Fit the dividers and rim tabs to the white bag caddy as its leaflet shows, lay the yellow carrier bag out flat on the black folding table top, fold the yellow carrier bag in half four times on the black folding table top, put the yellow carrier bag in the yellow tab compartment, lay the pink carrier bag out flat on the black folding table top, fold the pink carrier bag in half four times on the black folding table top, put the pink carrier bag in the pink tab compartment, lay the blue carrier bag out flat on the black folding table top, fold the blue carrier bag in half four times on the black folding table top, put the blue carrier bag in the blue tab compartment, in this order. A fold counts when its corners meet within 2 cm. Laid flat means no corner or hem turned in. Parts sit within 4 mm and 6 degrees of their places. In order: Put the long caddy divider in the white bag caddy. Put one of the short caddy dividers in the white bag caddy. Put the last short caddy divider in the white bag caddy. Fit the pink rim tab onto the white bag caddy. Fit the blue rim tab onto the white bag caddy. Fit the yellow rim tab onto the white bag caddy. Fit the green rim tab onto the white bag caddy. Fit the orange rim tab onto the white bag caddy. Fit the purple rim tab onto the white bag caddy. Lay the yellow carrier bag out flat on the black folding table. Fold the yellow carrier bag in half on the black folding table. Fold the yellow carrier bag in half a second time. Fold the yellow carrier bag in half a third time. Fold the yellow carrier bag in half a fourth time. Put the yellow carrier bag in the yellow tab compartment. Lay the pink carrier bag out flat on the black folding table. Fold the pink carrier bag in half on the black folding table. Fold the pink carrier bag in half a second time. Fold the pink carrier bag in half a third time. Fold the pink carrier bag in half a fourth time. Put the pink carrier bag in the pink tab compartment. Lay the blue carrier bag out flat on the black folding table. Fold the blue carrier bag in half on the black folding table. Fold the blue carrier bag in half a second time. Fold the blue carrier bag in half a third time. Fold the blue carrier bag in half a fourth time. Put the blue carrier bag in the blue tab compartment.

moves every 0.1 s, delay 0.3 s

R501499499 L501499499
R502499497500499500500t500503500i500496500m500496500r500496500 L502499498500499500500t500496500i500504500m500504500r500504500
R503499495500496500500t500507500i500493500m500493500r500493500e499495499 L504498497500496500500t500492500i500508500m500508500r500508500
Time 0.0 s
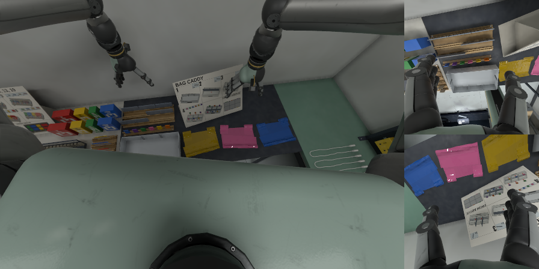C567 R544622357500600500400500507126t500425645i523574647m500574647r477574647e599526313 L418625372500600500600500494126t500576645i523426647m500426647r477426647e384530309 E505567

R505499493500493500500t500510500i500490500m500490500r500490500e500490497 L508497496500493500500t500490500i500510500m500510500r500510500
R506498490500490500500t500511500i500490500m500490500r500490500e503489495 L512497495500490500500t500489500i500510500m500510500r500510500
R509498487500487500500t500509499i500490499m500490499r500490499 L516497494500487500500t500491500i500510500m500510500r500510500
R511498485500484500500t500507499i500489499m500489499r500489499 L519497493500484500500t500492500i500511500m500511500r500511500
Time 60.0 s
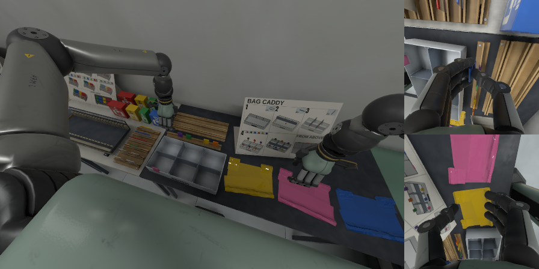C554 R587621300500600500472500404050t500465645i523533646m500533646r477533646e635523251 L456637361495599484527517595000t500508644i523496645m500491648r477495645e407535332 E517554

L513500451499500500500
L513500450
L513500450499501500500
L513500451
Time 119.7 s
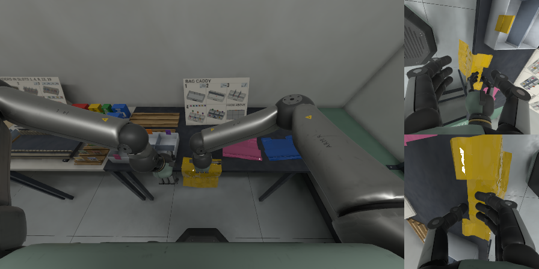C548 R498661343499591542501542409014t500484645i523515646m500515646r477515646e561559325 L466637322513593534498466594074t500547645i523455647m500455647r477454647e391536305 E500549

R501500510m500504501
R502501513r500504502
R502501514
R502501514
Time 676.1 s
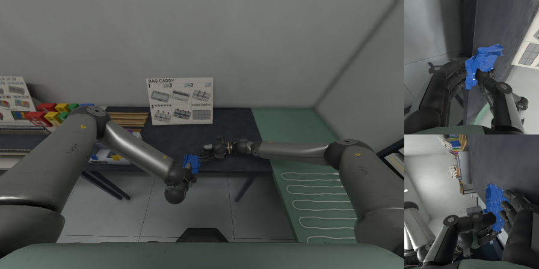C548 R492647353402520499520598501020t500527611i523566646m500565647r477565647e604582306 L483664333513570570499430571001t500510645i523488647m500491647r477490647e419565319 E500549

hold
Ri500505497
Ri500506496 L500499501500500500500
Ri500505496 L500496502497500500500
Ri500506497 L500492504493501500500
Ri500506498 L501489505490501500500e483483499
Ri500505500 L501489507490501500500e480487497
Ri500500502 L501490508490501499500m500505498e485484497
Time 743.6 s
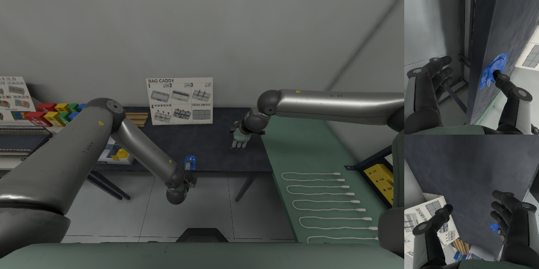C548 R537629363489590542501542409075t500453645i523546647m500546647r477546647e611543307 L483671335513569571499428570078t500550645i523455647m500455647r477455647e431561322 E500549

L497501499
L495501498t500493501
L495501494t500493501
L496501489t500492501
L497501487t500491501
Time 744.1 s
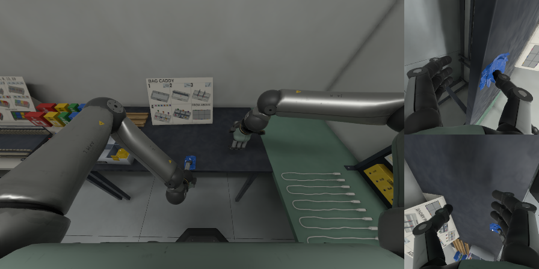C548 R537629363489590542501542409075t500453645i523546647m500546647r477546647e611543307 L482671335513569571499428570078t500550644i523455647m500455647r477455647e431560322 E500549

L498501487
L499501486t500490500
L499501487t500490500
L499501491t500489500
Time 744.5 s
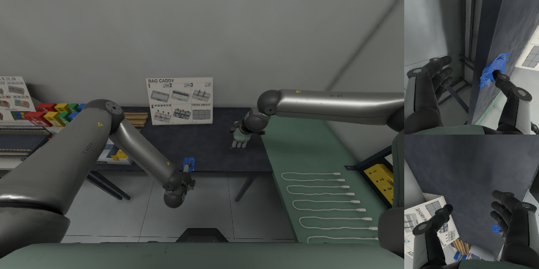C548 R537629363489590542501542409075t500453645i523546647m500546647r477546647e611543307 L481671332513569571499428570078t500550645i523455647m500455647r477455647e430562322 E500549

hold
Lt500489500
hold
L500501499t500494500i500502500m500502500r500502500
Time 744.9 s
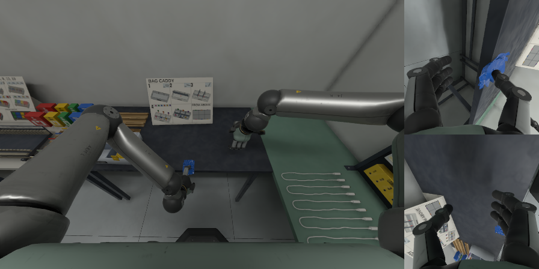C548 R538629363489590542501542409075t500453645i523546647m500546647r477546647e611543307 L481671328513569571499428570076t500549645i523455647m500455647r477455647e427566321 E500549

L499493505t500498500i500505500m500505500r500505500
L498485513t500499500i500508500m500509500r500509500
L499485519i500511500m500511500r500511500
L500491518i500512500m500512500r500512500
L500494509t500501500i500512500m500512500r500512500
L500495499i500512500m500512500r500512500
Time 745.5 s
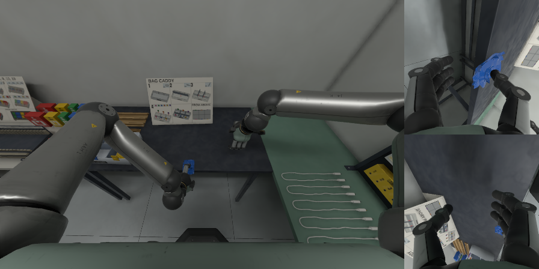C548 R538629363489590542501542409075t500453645i523546647m500546647r477546647e611543307 L481668331513569571499429570070t500547645i523459647m500459647r477459647e425562321 E500549

L499495495i500512500m500512500r500512500
L499495495i500499500m500512500r500512500
L500495495t500497500i500500499m500499500r500499500e499501500
L500495495t500494500i500500499m500498499r500498499e498501500
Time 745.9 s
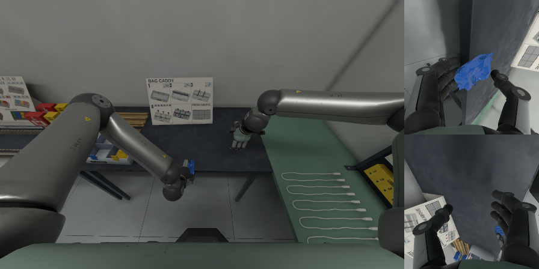C548 R537629363489590542501542409075t500453645i523546647m500546647r477546647e611542307 L481665335513570570499429571057t500547645i523471647m500473647r477473647e424557321 E500549

L500498495t500491500i500505499m500500499r500499499
L500501496t500491499i500506499r500502499
L500500497t500500499i500501500m500501500r500501500
L500498498t500499500i500502501m500503501r500503501
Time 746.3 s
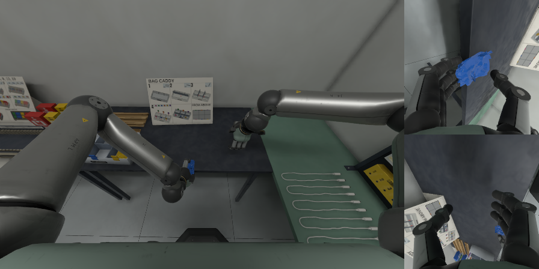C548 R538630363489590542501542409075t500453645i523546647m500546647r477546647e611543307 L481664334513570570499429570050t500546645i523474646m500478647r477478647e422559321 E500549

Lt500497501i500503501m500504501r500503501
Lt500492500i500504500r500504500
Lt500489500i500506500m500505500r500505500
Lt500488500i500505500
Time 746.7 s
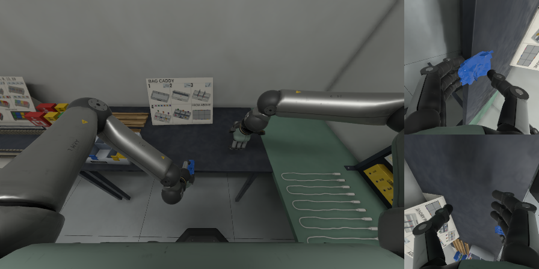C548 R538630363489590542501542409075t500453645i523546647m500546647r477546647e611543307 L481664333513570570499429570043t500540644i523478646m500480646r477480646e422560320 E500549

Lt500488500i500504500
Lt500495501m500503500r500502501
Lt500497501i500503500m500503499r500502500
Lt500497501i500503500m500504499r500503500
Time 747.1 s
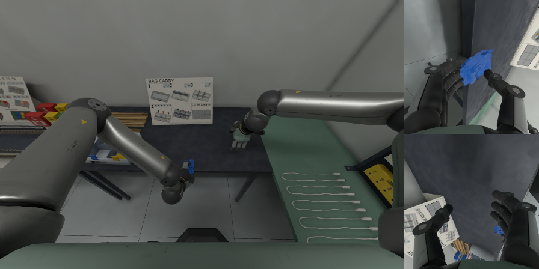C548 R538630363489590542501542409075t500453645i523546647m500546647r477546647e611543307 L481664333513570570499429570029t500531645i523483647m500485647r477484647e422560320 E500549

Lt500496501i500503500m500504499r500504499
Lt500495501i500503500
Lt500495500i500503500m500503500
Lt500494500i500504500m500503500
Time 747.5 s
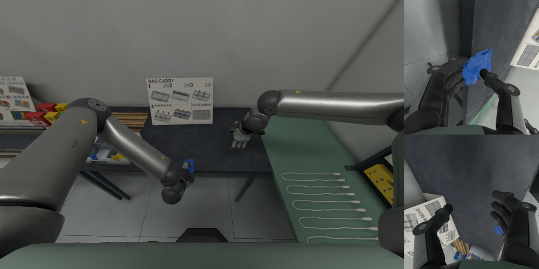C548 R538630363489590542501542409075t500453645i523546647m500546647r477546647e611543307 L481664333513570570499429571019t500525646i523486647m500489646r477487647e422560320 E500549

Lt500493499i500505499
Lt500493499i500506498m500503499
Lt500493499i500505498m500504499
Lt500493498m500505498
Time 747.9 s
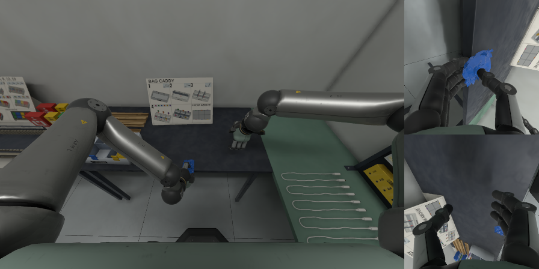C548 R538630363489590542501542409075t500453645i523546647m500546647r477546647e611543307 L481664333513570570499429571011t500519646i523487648m500491646r477490646e421560320 E500549

Lt500493498
Lm500506498
hold
hold
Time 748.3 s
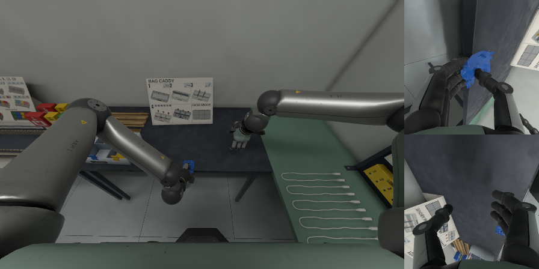C548 R538630363489590542501542409075t500453645i523546647m500546647r477546647e611543307 L481664332513570570499429571004t500513645i523488647m500491646r477490646e421560320 E500549

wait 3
L500497500500500500500
L500494499499500500500
L500493499499500500500
L500492500498500500500i500500499m500502499
L500492500498500500500t500497499m500503498
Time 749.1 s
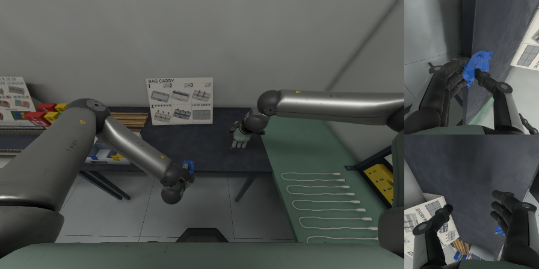C548 R537630363489590542501542409075t500453645i523546647m500546647r477546647e611543307 L480663332513570570499430571002t500511645i523488647m500492647r477490646e421560320 E500549

L500492500498500500500
L500494499m500502499
hold
hold
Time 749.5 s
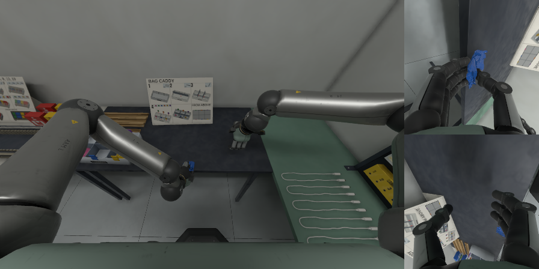C548 R538630363489590542501542409075t500453645i523546647m500546647r477546647e611543307 L480661333513572568499432573001t500511645i523488646m500492646r477490646e417560319 E500549

hold
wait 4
L500491500496502501500
L500483501493503501500
L499480503492504501500e481478495
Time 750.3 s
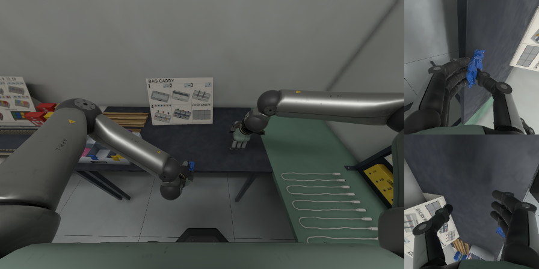C548 R538630363489590542501542409075t500453645i523546647m500546647r477546647e611543307 L480659333513573567499432574001t500510645i523489646m500492646r477490646e416560319 E500549

L498477504492505502500e475482492
L496472507490508503500e472474489
L495467510489511504500e474464487
L494464511488512505500e478464486
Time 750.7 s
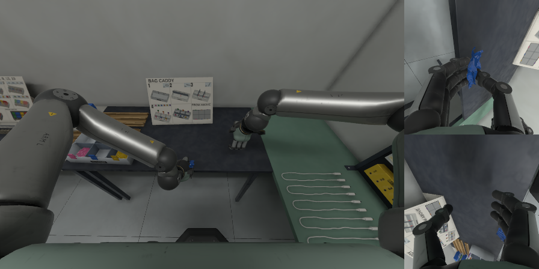C548 R537629363489590542501542409075t500453645i523546647m500546647r477546647e611542307 L480653334515579560503439579001t500510645i523489646m500492646r477490646e411552318 E500549

L493463513487512505500
L492468513487513505500
L491474512488513505500
L490482511492514505500
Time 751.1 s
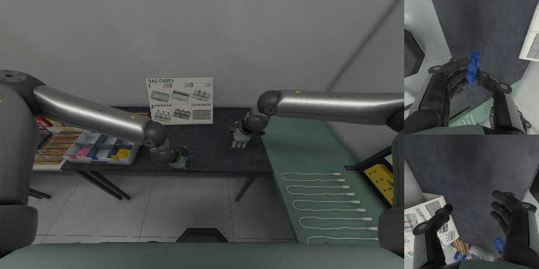C548 R538630363489590542501542409075t500453645i523546647m500546647r477546647e611543307 L478639338518589542521455587001t500510645i523489646m500491646r477490646e401539312 E500549

L488488509495516506500
L486490507497516507500
L484491508498516507500
L481492508497517506500
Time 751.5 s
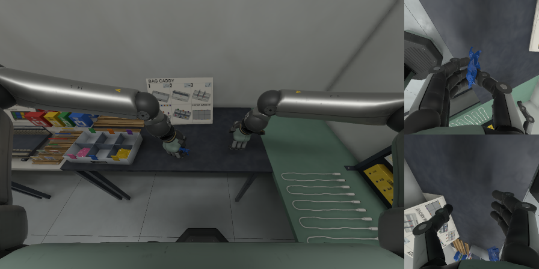C548 R538630363489590542501542409075t500453645i523546647m500546647r477546647e611543307 L474629343518595525539470587001t500510645i523489646m500491646r477490646e396530307 E500549

L480492508497517506500e500489496
L478492507497516507500
L476493507497516507500
L474494507497517506500
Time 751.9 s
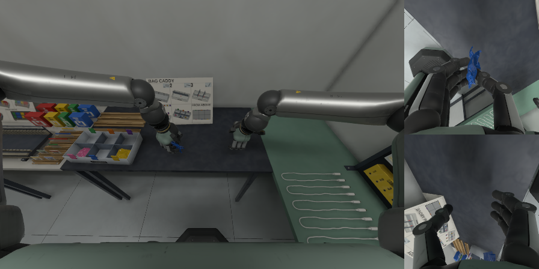C548 R538630363489590542501542409075t500453645i523546647m500546647r477546647e611543307 L467626346514598516563479575001t500510645i523489646m500491646r477490646e395526305 E500549

L472494506497516506500
L469495506498516507500
L468495506498517507500
L466496505497517507500
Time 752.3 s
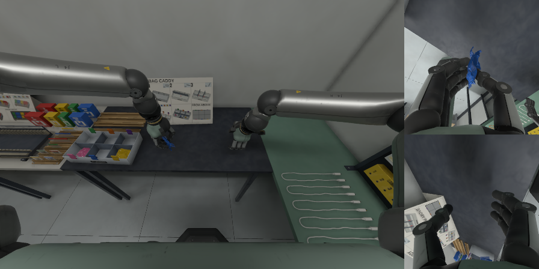C548 R538629363489590542501542409075t500453645i523546647m500546647r477546647e611543307 L456623349507599509581489557001t500510645i523489646m500491646r477490646e395521303 E500549

L465496505497516507500
L462497505497517507500e495502498
L461498504497517506500
L459499503497517506500
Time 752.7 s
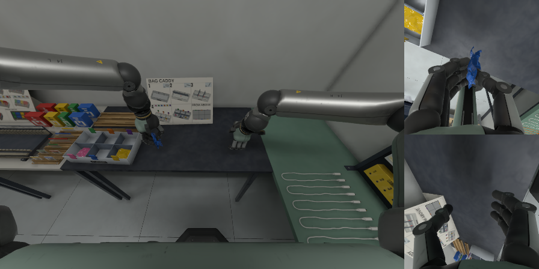C548 R538629363489590542501542409075t500453645i523546647m500546647r477546647e611543307 L440621352498600503595501532001t500510645i523489646m500491646r477490646e394519301 E500549

L461499503498516507500
L475498502499510505500
hold
hold
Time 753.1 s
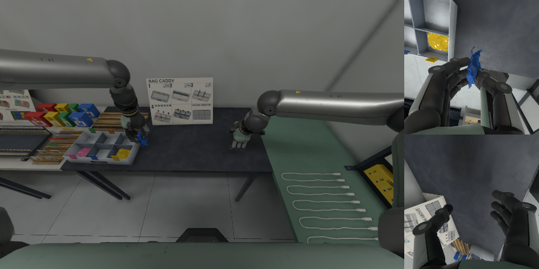C548 R538630363489590542501542409075t500453645i523546647m500546647r477546647e611543307 L425620354490600500599510510001t500510645i523489646m500491646r477490646e391519299 E500549

hold
hold
hold
hold
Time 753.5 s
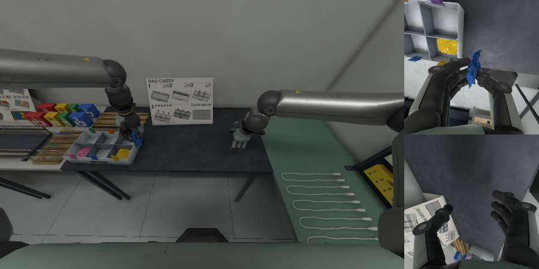C548 R538630363489590542501542409075t500453645i523546647m500546647r477546647e611543307 L418620355486599500599514501001t500510645i523489646m500491646r477490646e390518298 E500549

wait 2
B500504500
B500514500
B501529499
L495501498500500499500 B501542499
B501552499
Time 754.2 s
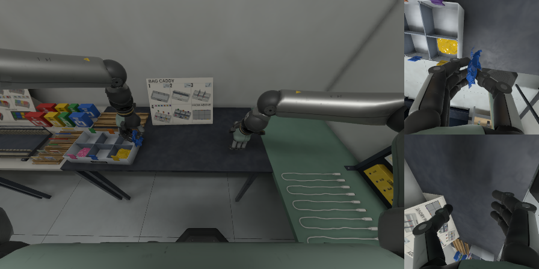C548 R537630363489590542501542409075t500453645i523546647m500546647r477546647e611543307 L418620355486599500599514501001t500510645i523489646m500491646r477490646e389518298 E500549

B501557499
Li500500501 B501557499
B501551499
B501543499
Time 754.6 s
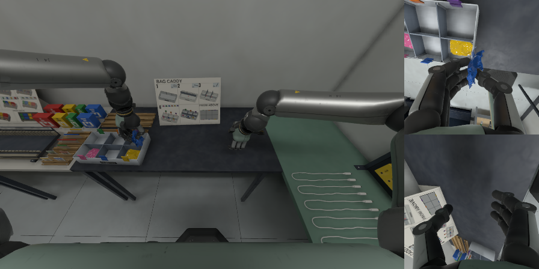C548 R537630363489590542501542409075t500453645i523546647m500546647r477546647e610543307 L418620354486599500599514501002t500512645i523489646m500492646r477490646e388518298 E500549

B501531499
B501517499
hold
hold
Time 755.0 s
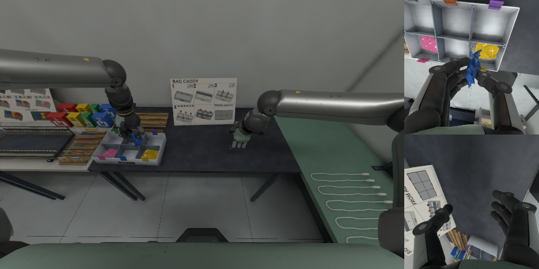C548 R538630363489590542501542409075t500453645i523546647m500546647r477546647e613543307 L419621354487599500599513501001t500511645i523488647m500492646r477490646e391518298 E500549

hold
hold
hold
hold
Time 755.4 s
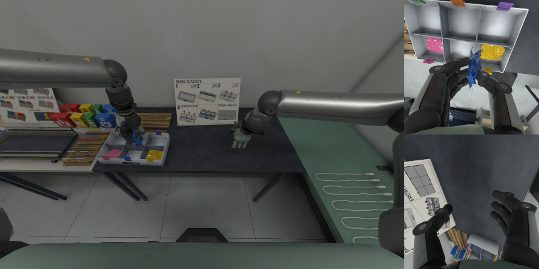C548 R538630363489590542501542409075t500453645i523546647m500546647r477546647e613543306 L419620354487599500599513501001t500511645i523489647m500492646r477490646e391518298 E500549

hold
hold
hold
hold
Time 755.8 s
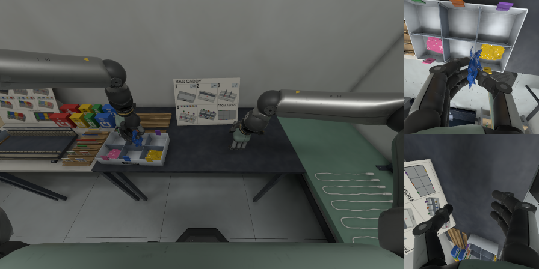C548 R538630363489590542501542409075t500453645i523546647m500546647r477546647e611543307 L418620354486599500599514501001t500511645i523489647m500492646r477490646e390518298 E500549

L487501498500500504500
L475502498500501508500
L470502497500501509500
L470502497500501509500
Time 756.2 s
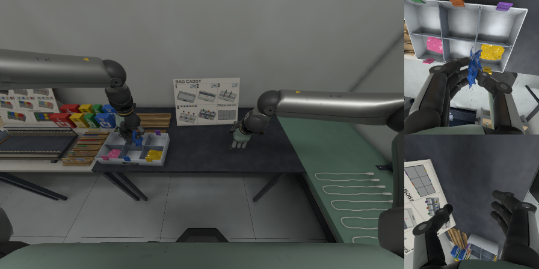C548 R538630363489590542501542409075t500453645i523546647m500546647r477546647e611543307 L418620354486599500599514501001t500511645i523489647m500492646r477490646e390518298 E500549

L471502497500501509500
L473502497500501509500
L484501498500501506500
hold
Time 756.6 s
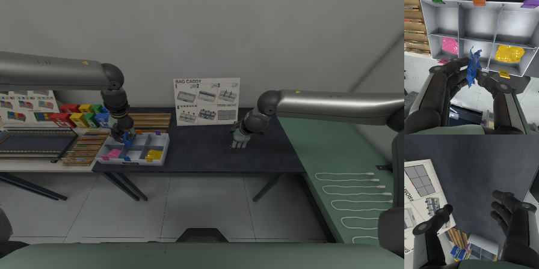C548 R538630363489590542501542409075t500453645i523546647m500546647r477546647e611543307 L406622353474597500597526500001t500511645i523489647m500492646r477490646e389518298 E500549

L500499499501500501500
hold
hold
L502507499496498502500
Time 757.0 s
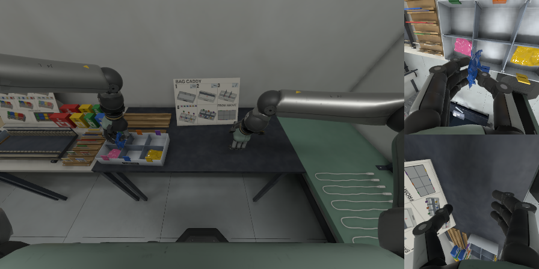C548 R538630363489590542501542409075t500453645i523546647m500546647r477546647e611543307 L398622353466594500594534498001t500511645i523489647m500492646r477490646e389518298 E500549

L504515499492497503500
L505519500491497504500
L504518500492497504500
L503518499495498504500
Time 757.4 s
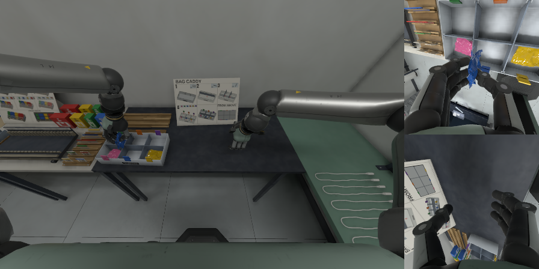C548 R538630363489590542501542409075t500453645i523546647m500546647r477546647e612543307 L398623353465594498594535499001t500511645i523489647m500492646r477490646e391519300 E500549

L502518498497498505500
L501517498498499505500
L501516498499500505500
L499515499500500506500
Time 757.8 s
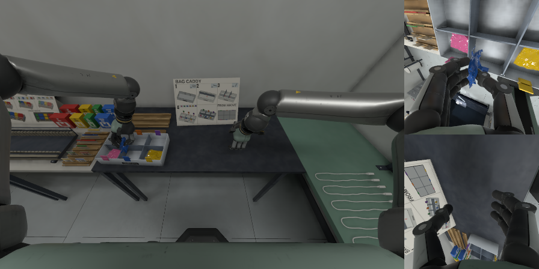C548 R538630363489590542501542409075t500453645i523546647m500546647r477546647e611543307 L400632353460590486591540498001t500511645i523489647m500492646r477490646e401526308 E500549

L498514499501500506500
L497513499501500505500
L497512499501500505500
L496511499501500505500
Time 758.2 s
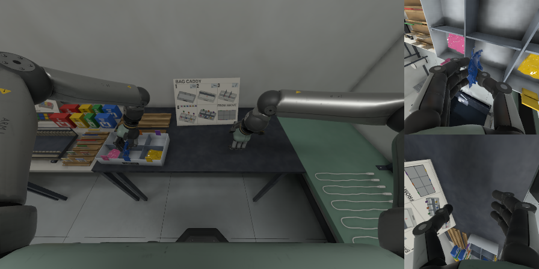C548 R538630363489590542501542409075t500453645i523546647m500546647r477546647e611543307 L400639353453586483588548499001t500511645i523489647m500492646r477490646e407532314 E500549

L496511499500501504500
L496510499500501502500e509507504
L498508499501500501500e507505503
L499507499501500499500e501505501
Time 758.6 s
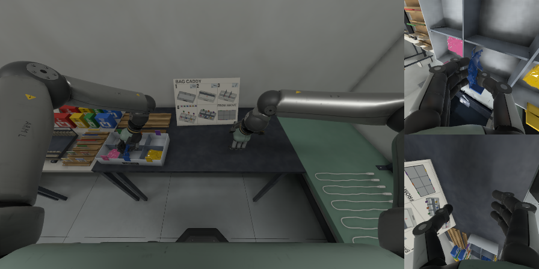C548 R538630363489590542501542409075t500453645i523546647m500546647r477546647e611543307 L399645353447583484584554499001t500511645i523489647m500492646r477490646e411537316 E500549

L499506499501501497500e497505500
L500504499501501495500e491501497
L502502499501501492500
L504501499501500490500
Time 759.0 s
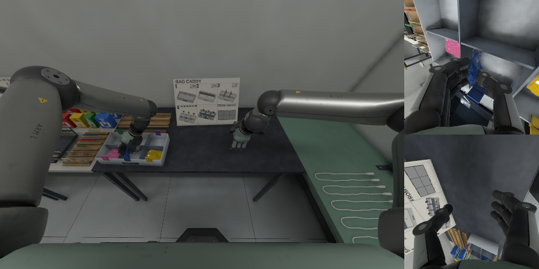C548 R538630363489590542501542409075t500453645i523546647m500546647r477546647e611543307 L397650353445582485583556499001t500511645i523489647m500492646r477490646e413539317 E500549

L505501498501500489500e478502491
L504501499501501490500e477504490
L503501499501501490500e480505491
L505501499501500490500
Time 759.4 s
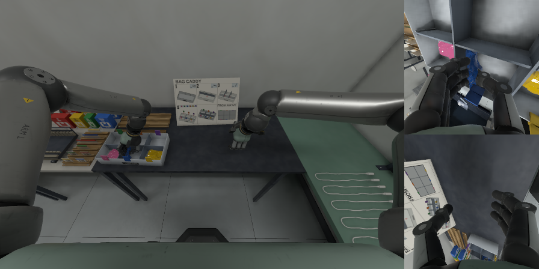C548 R538630363489590542501542409075t500453645i523546647m500546647r477546647e611543307 L398651353452587486587548498001t500511645i523489647m500492646r477490646e407538315 E500549

L504501498501500491500
L502499499500500494500
L501499499
hold
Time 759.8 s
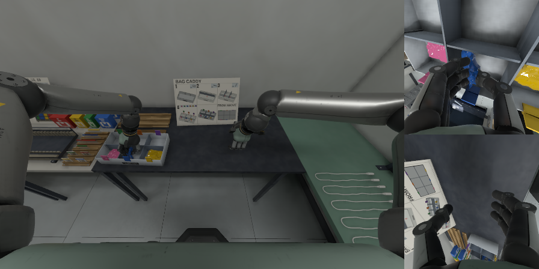C548 R538630363489590542501542409075t500453645i523546647m500546647r477546647e611543307 L401652353468594488595533499001t500511645i523489647m500492646r477490646e397539310 E500549

hold
hold
hold
hold
L499495499500500503500
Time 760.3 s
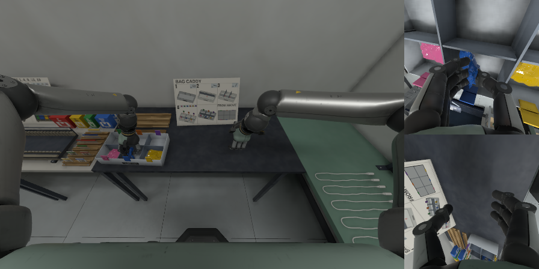C548 R538630363489590542501542409075t500453645i523546647m500546647r477546647e611543307 L401652353473595488596528499001t500511645i523489647m500492646r477490646e395539308 E500549

L498490499499500507500
L498490500499500509500
L497493499500499510500
L496496499500499511500
L495498499499500512500
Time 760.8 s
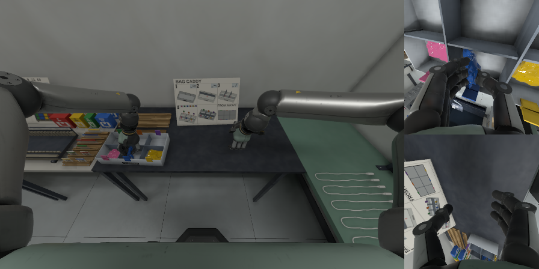C548 R538630363489590542501542409075t500453645i523546647m500546647r477546647e612543307 L401651353468594487595532498001t500511645i523489647m500492646r477490646e397538310 E500549

L495499499499500513500
L496499499500499513500
L497502499
L498506499500500500500
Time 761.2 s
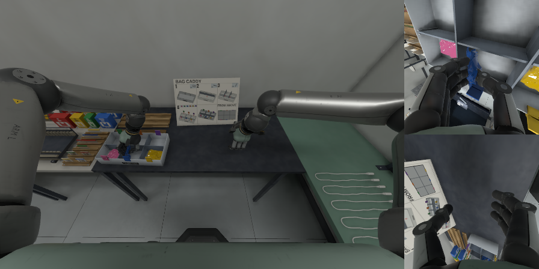C548 R538630363489590542501542409075t500453645i523546647m500546647r477546647e611543307 L398649353451586486587549499001t500511645i523489647m500492646r477490646e405538314 E500549

L498508498500500497500
L499508499500500495500
L500506499500501492500
L502504499500500490500
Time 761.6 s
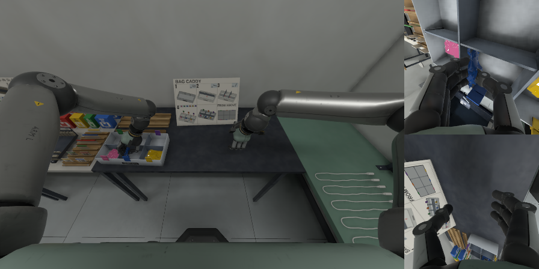C548 R538630363489590542501542409075t500453645i523546647m500546647r477546647e611543307 L397650353445582485583555499001t500511645i523489647m500492646r477490646e410541316 E500549

L503502499500500488500
L503502499500500487500
L502502498500500487500
L503502499500500488500
